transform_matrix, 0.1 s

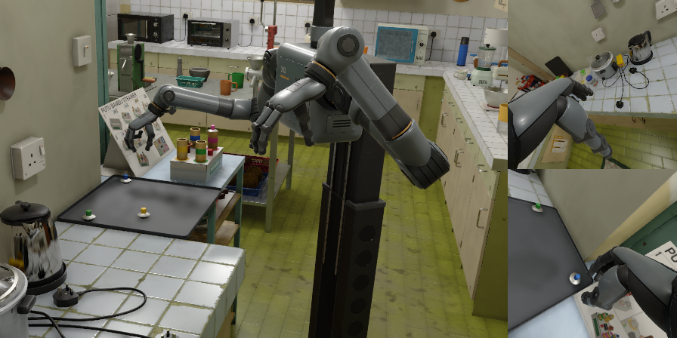R 451 -564 134, 1 0 -100, 100 -1 1, 32, tips 17 22 124, 26 71 125, 6 71 125, -13 40 67. L 382 471 457, 0 0 -100, -100 0 0, 96, tips 17 13 122, 29 -106 123, 6 -107 125, -18 -107 121. Base. Camera 879 1476 791, -38 -87 -33, -92 38 5
right matrix: 0.008 1.000 0.006 0.451 1.000 -0.008 0.001 -0.564 0.001 0.006 -1.000 0.134; gripper: 0.032; thumb: 0.017 0.022 0.124; index: 0.026 0.071 0.125; middle: 0.006 0.071 0.125; ring: -0.013 0.040 0.067
left matrix: 0.000 -1.000 0.000 0.382 -1.000 0.000 0.000 0.471 0.000 0.000 -1.000 0.457; gripper: 0.096; thumb: 0.017 0.013 0.122; index: 0.029 -0.106 0.123; middle: 0.006 -0.107 0.125; ring: -0.018 -0.107 0.121
base: 0.000 0.000 0.000

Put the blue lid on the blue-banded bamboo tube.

right matrix: -0.105 0.994 0.006 0.486 0.994 0.105 -0.007 -0.556 -0.007 0.006 -1.000 0.104
left matrix: 0.000 -1.000 0.000 0.381 -1.000 0.000 0.000 0.471 0.000 0.000 -1.000 0.457
